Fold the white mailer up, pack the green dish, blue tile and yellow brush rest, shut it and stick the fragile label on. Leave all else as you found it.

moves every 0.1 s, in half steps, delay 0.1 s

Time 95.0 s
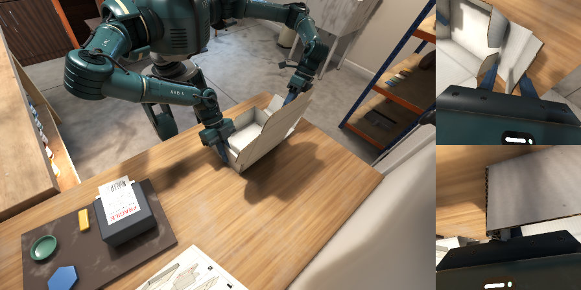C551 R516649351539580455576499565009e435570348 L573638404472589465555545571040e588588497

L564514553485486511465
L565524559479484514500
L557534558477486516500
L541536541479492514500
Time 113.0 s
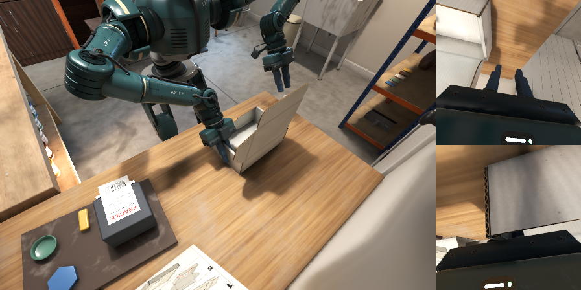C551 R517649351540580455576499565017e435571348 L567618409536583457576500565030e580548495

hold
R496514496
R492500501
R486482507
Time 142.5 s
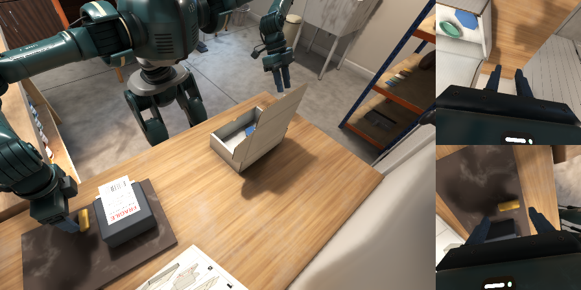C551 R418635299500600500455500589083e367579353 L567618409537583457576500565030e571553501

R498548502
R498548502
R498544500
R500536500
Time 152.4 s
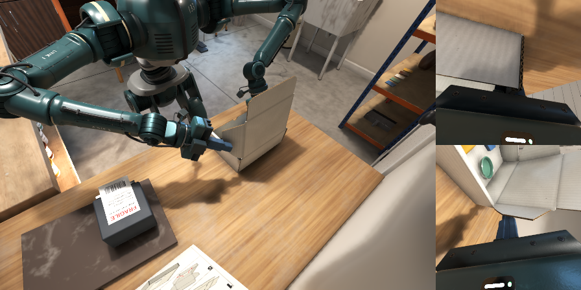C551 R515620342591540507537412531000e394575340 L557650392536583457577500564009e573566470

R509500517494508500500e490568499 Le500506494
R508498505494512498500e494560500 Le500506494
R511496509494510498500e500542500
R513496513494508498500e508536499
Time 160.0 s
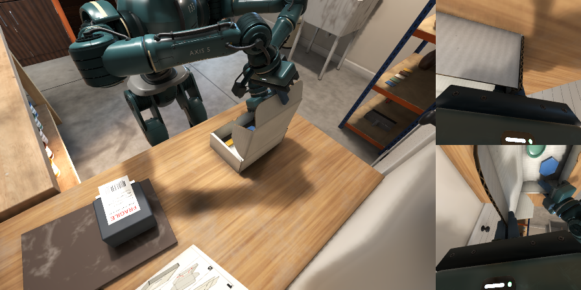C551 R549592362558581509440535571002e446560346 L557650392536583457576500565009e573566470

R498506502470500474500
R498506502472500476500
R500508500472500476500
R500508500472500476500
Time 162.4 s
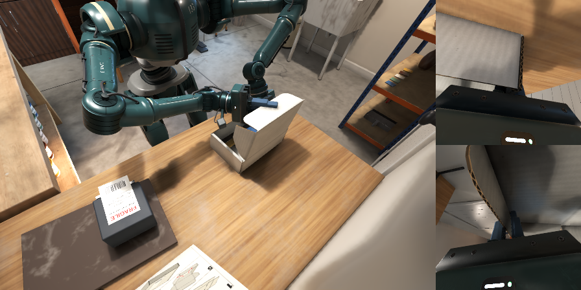C551 R547601364594486467510599488012e439589340 L557650392537583457576500565009e573566470

R496488502528500526500
R492488503528500524508e494448500
R490488505528500524500
R490486503528500526508
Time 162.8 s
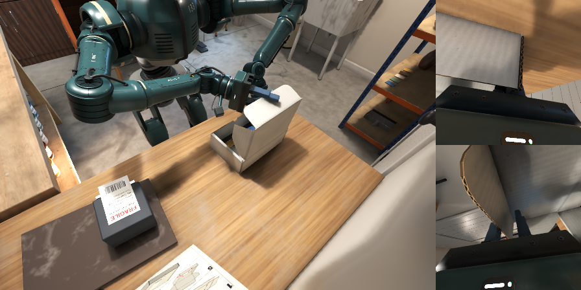C551 R546598365594511467492599510029e437579339 L557650392537583457576500565009e573566470

R486486505530500526500
R480482506530500526507
R466470507528500526500
R455460509528500524506
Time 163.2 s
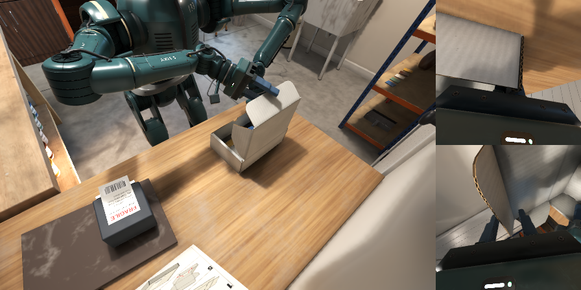C551 R542594367589536472473591531044e433567340 L557650392537583457576500565009e573566469

R460464505528500526500
R478474498528500526503
R497484492528500526500
R511494487530500526503
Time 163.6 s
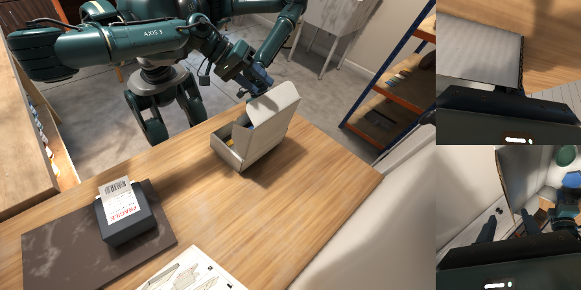C551 R534586367581556482458576549053e425556341 L557650392537583457576500565009e573566469

R519498487530500526500
R521498484528500526500
R521498484528500524500
R519498487530502524505
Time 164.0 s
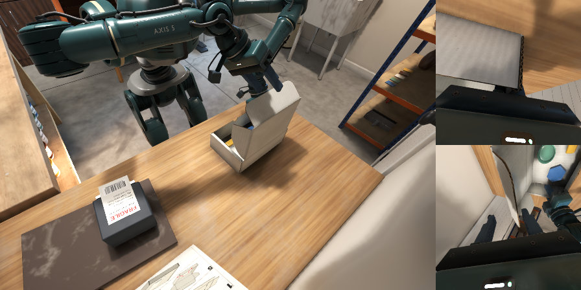C551 R539585364568573497445554564056e430554343 L557650392537583457576500565009e573566469

R519498487530502526500
R519496487528500524503e549502516
R519496487528500524500
R519494485528500524503
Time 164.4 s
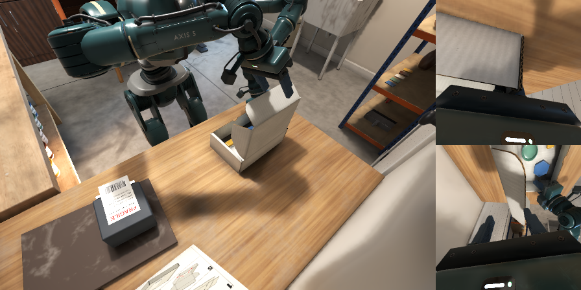C551 R543584361553583514438527573064e440555345 L557650392537583457576500565009e573566470

R519494487528500524500
R519494487528502524503
R519502487526502524500
R515512489524500522500
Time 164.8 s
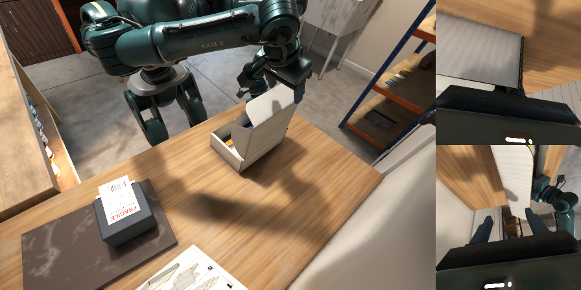C551 R547582358538586533435499576070e454557351 L557650392537583457576500565009e573566470

R508528495515500513500
R500536500506502504500
R498526500
hold
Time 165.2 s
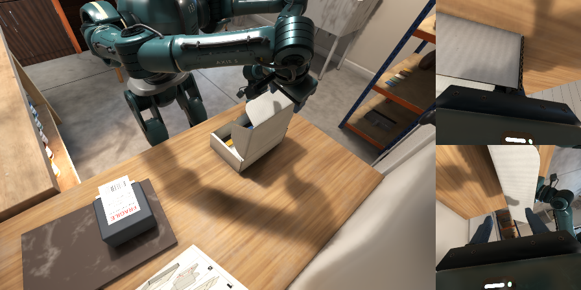C551 R548588358531585542436486575070e463561356 L557650392537583457576500565009e573566470

hold
R500500498
hold
hold
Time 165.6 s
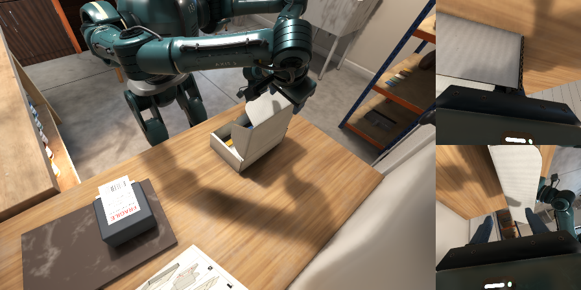C551 R548588358531585542436486576070e462562355 L557650392536583457576500565009e573566470

R498518502500500502500
R495532508502500504497e489510489
R485534517509500507500e487514485
R478530526513500511496e487516485
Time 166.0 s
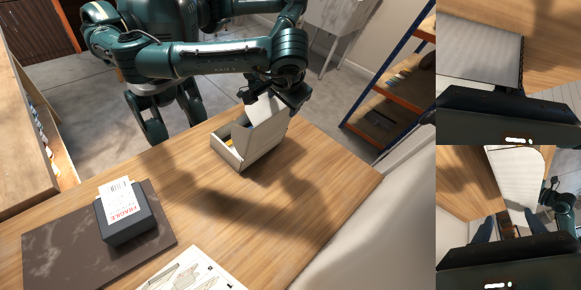C551 R547592359529585543436484575067e461563354 L557650392536583457576500565009e573566470

R472526530515500513500e487514485
R470524532517500515494
R471522534517500515500
R474524532515498513497
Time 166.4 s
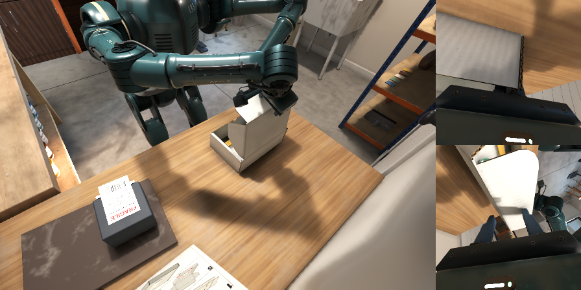C551 R541598366521582554439468572057e458567351 L557650392536583457576500565009e573566470

R482532521
R491540511500500500492
R498542502496500496500
R504540496494500496500
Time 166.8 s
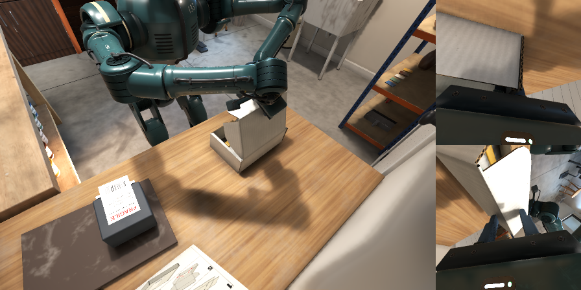C551 R537605371518580557440463571046e455571348 L557650392536583457576500565009e573566470

R506526494
R504512496496500498500
hold
hold
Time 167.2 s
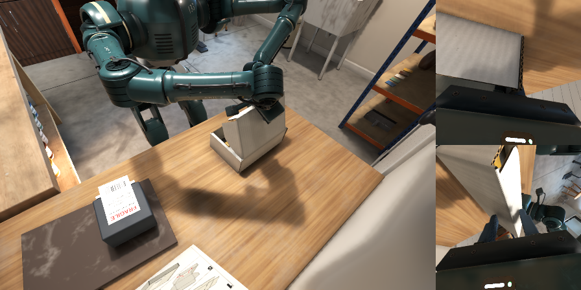C551 R537608370519581556439465571046e454573347 L557650392536583457576500565009e573566470

L500506500500500500517
hold
hold
L502504500
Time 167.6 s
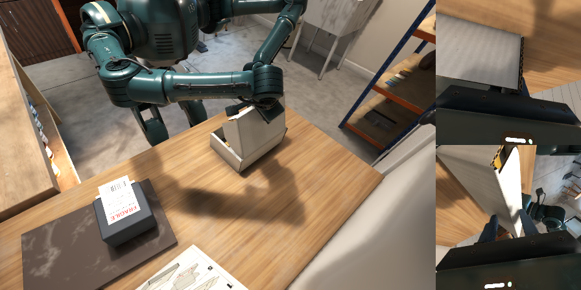C551 R537608370519581555439465571046e454573347 L557651392536583457576500565025e573566470

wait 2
L500502502
L493486509
L485466519
L474442532e496458526
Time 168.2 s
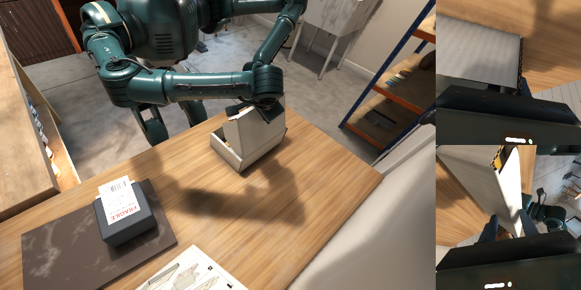C551 R538609370519581555439465571046e454573347 L556649393536583457576500565026e573565470

L469424540500500500494
L480418550502496500500
R500506498498500498500 L496420556502492500482
R494510504489500491500e475490488 L523428562500488500500
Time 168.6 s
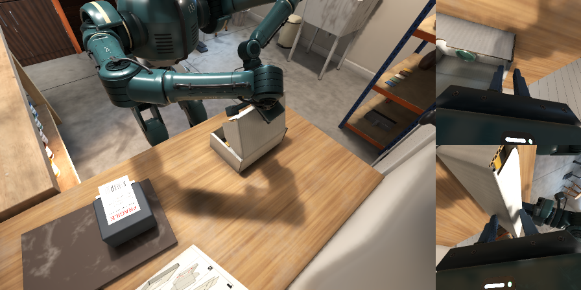C551 R538608370519581555439465571046e454573347 L551634402537583458576500566020e572556479

R489518513479500484500 L541438563500484500489
R485522517474500480500 L540454553500484500500
R481526519472500478500 L529468536502488500500
R480532522472500478500 L515484517
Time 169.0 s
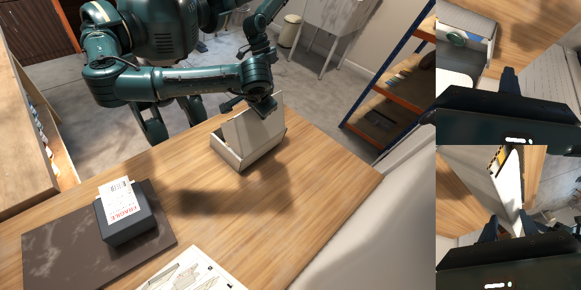C551 R535611373528585545437481575047e446571343 L557620415541583461568500573000e571552498

R482536521472498478500
R483536519472498478500e467486492 L502500500500500500500
R487534515472500478500e474482496
R487534515474500478500e480488498
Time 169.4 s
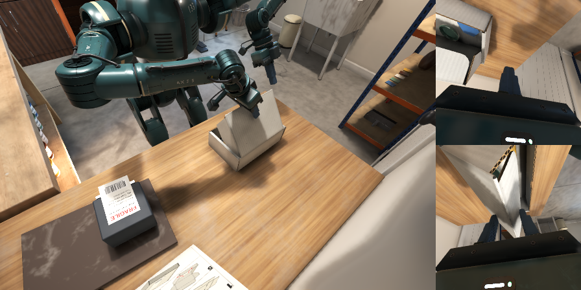C551 R531617377544586527436509576047e437569340 L559618417542583463567500575000e571552502

R489536513474500478500
R491538511472500478500
R493536509472500480500
R493534509476500480500
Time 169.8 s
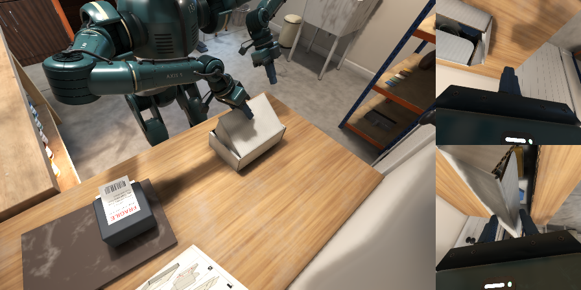C551 R529624381558581509440536571047e433567340 L559618417542583463567500575000e571552502

R495530508481498481500
R498518504489498491500
R500506502
R500502500500500500500
